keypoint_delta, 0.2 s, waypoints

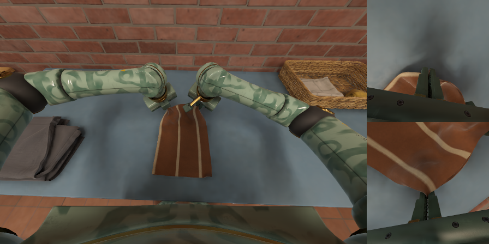R 71 410 363, -4 93 37, -81 -25 52, 4. L -78 410 359, 6 93 36, 84 -24 48, 3. Base. Head 0 56. Camera 499, 0 83 56, 100 0 0

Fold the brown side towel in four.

R501506479502489528494484529 L500506479496487525503486531 B500500500
